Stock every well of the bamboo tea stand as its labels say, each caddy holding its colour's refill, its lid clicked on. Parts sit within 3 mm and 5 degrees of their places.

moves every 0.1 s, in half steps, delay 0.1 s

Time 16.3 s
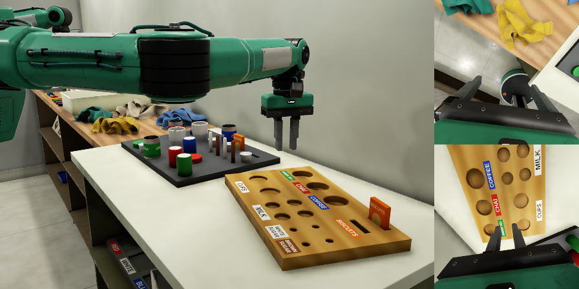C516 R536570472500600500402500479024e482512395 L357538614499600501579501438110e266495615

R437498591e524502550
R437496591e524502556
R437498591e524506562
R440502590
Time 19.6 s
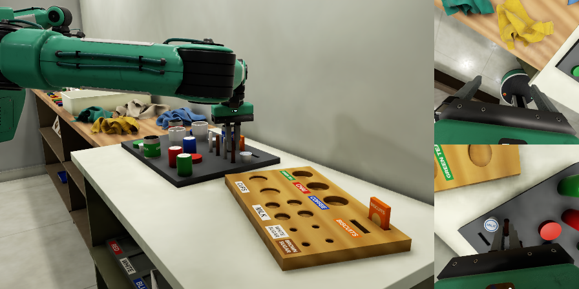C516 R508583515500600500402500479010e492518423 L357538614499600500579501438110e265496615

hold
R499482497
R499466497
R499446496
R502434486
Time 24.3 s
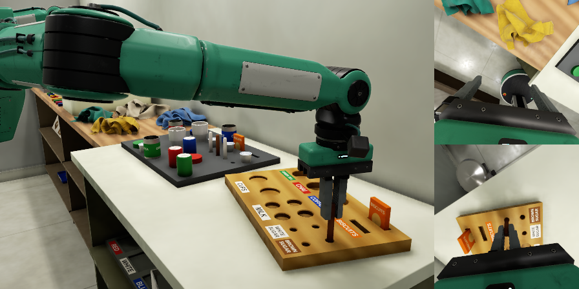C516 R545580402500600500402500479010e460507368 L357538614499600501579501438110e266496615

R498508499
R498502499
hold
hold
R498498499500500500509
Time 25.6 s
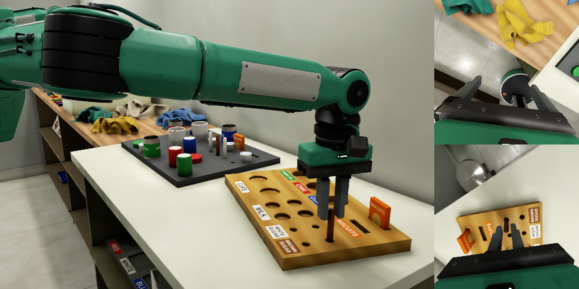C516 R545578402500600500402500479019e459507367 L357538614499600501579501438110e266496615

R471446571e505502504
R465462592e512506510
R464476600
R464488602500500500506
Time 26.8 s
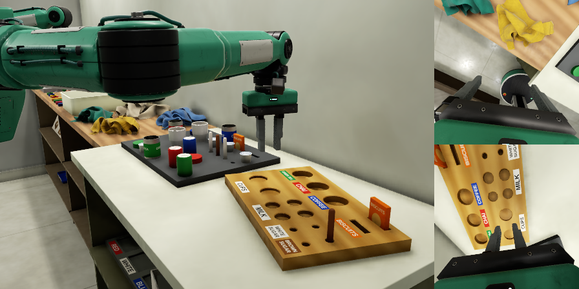C516 R525565459501600500402501479025e473509381 L357538614499600501579501438110e266496615

R462498601
R464498602
R464498602e543504577
R462498601e540500580
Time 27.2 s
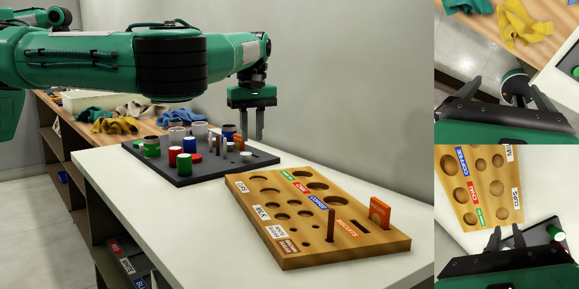C516 R517566481500600500402500479025e482512395 L357538614499600501579501438110e266496615

R462496601
R462500601
R464504602
R465512596
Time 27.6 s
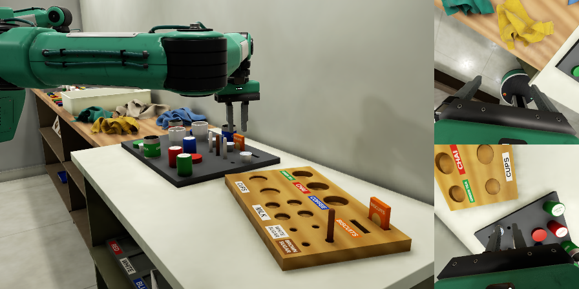C516 R509566503500600500402500479025e489512412 L357538614499600501579501438110e265496615

R465520590
R472526569
R483528539
R493520515
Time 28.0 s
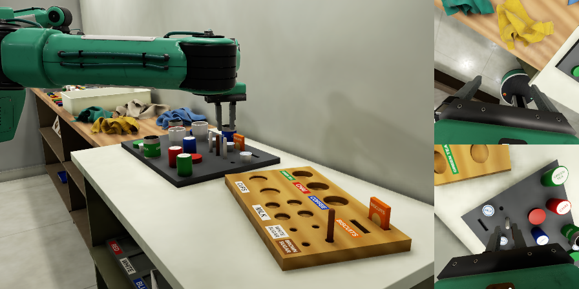C516 R503570522500600500402500479025e493515429 L357538614499600500579501438110e265496615

hold
hold
hold
hold
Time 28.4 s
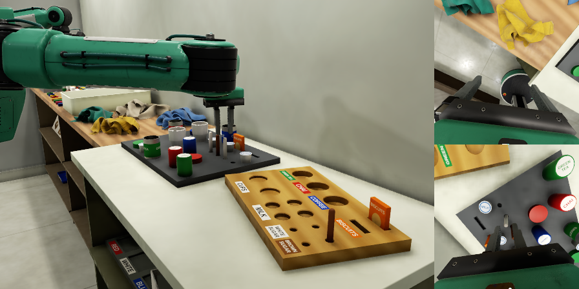C516 R502573524500600500402500479025e493516431 L357538614499600501579501438110e265496615

hold
hold
R499498497
hold
R499500497
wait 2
R500506500
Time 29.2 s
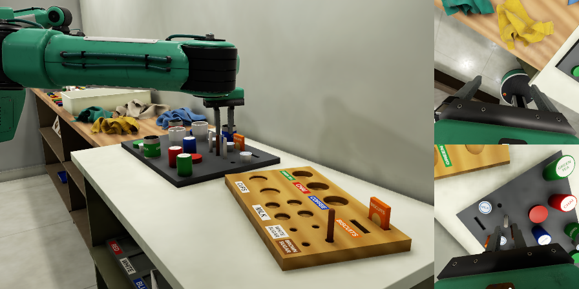C516 R502573524500600500402500479025e493516430 L357538614499600500579501438110e265496615

R501516503
R501528503
R500536500500498500500
R499534497
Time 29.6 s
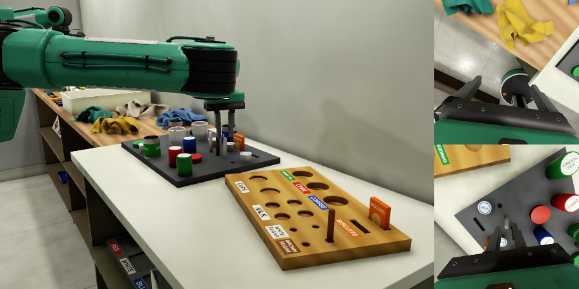C516 R502577524500600500402500479025e493518431 L357538614499600500579501438110e265496615

R499526497
R498514499
hold
hold
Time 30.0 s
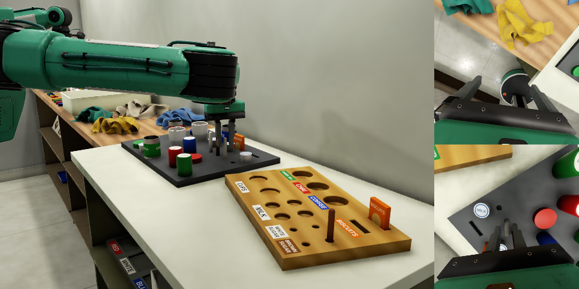C516 R502583524500600500402500478025e493520431 L357538614499600500579501438110e265496615

R499498497500500500483
hold
hold
R498498499
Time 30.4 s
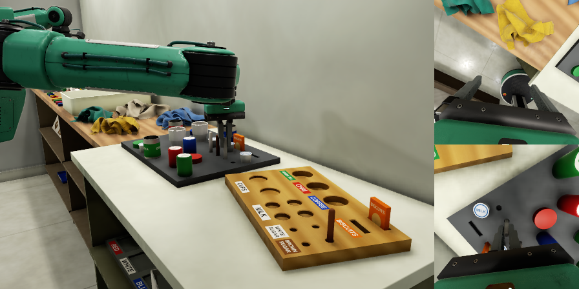C516 R502583524500600500402500478010e493520431 L357538614499600500579501438110e265496615

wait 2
R498484499e501488503
R499466497
R499444496
R502434486
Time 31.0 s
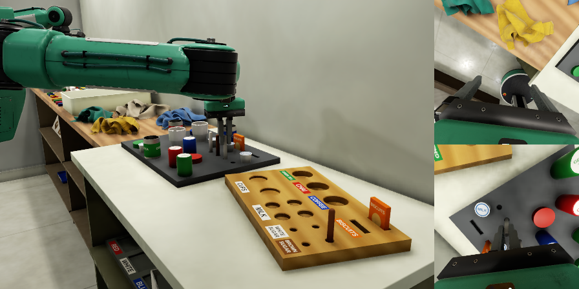C516 R502580524500600500402500478010e493518431 L357538614499600500579501438110e265495615

R513440460
R522456429
R532472407
R536482398
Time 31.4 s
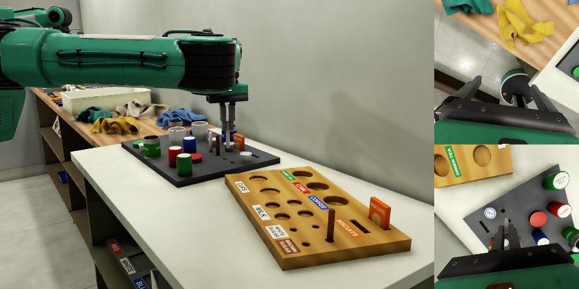C516 R505568516500600500402500478010e492514423 L357538614499600500579501438110e265495615

R538490394
R536494394
R535498396
R537498396
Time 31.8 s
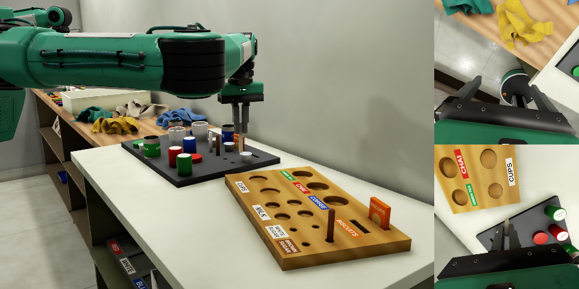C516 R513566494500600500402500478010e486512404 L357538614499600500579501438110e265495615

R537498396
R538498394
R535498396
R535498396
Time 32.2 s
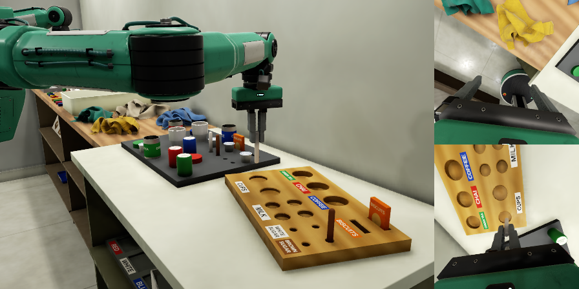C516 R522566472500600500402500478010e478511389 L357538614499600500579501438110e265495615

R535498396
R537498396
R537498396e468498461
R535500396e469500465
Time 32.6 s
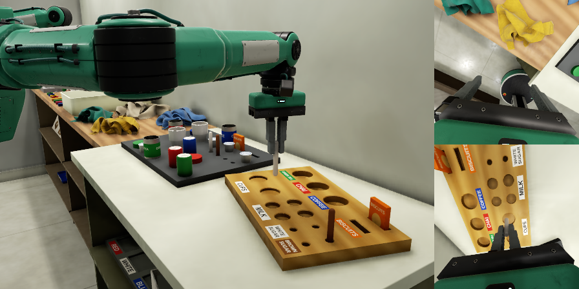C516 R530566450500600500402500478010e470508378 L357538614499600501579501438110e265495615

R535502396e474500471
R535506398e476498476
R533516403
R529524415
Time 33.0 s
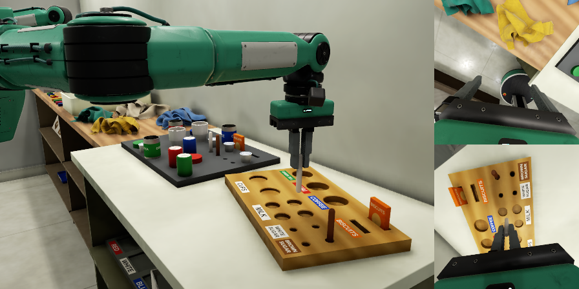C516 R538567428500600500402500478010e464508371 L357538614499600501579501438110e266496615

R520526443
R507524471
R501512490
R499502497
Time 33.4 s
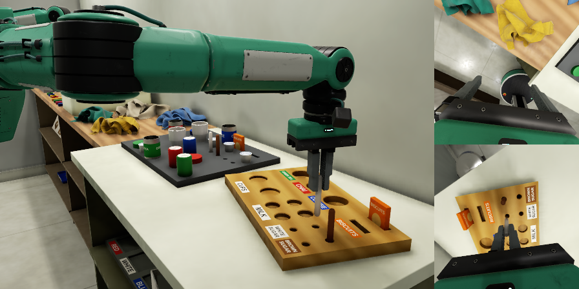C516 R543573415500600500402500478010e462508369 L357538614499600501579501438110e266496615

hold
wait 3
R496496501
hold
hold
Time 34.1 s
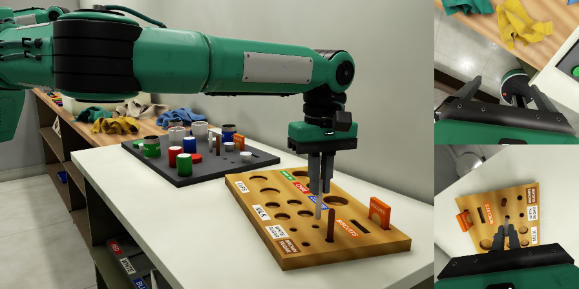C516 R543573415500600500402500478010e462508369 L357538614499600501579501438110e266496615

hold
R496510501
R493520502
R493522502
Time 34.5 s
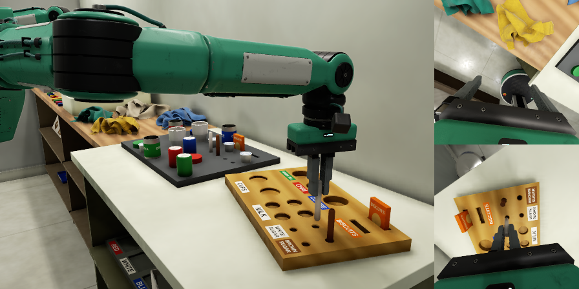C516 R543575415500600500402500478010e462507369 L357538614499600501579501438110e266496615

R496520501
R498516499
R498514499
R498514499
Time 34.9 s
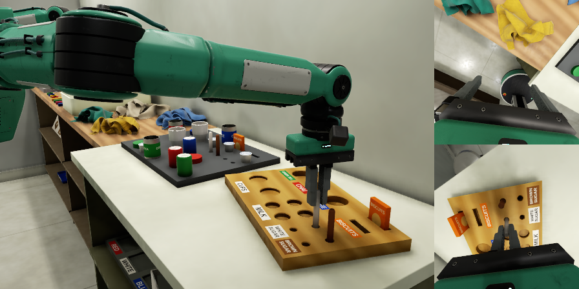C516 R542579415500600500402500478010e462507370 L357538614499600501579501438110e266496615

R498514499
R498508499
R497502501
hold
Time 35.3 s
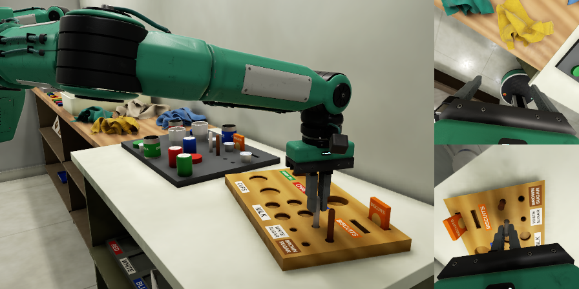C516 R542582415500600500402500478010e463507370 L357538614499600501579501438110e266496615

hold
R498498499
hold
hold
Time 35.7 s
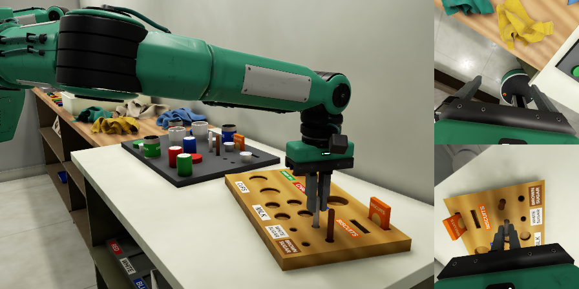C516 R542582415500600500402500478010e463507370 L357538614499600501579501438110e266496615

hold
hold
hold
R498498499500502500509
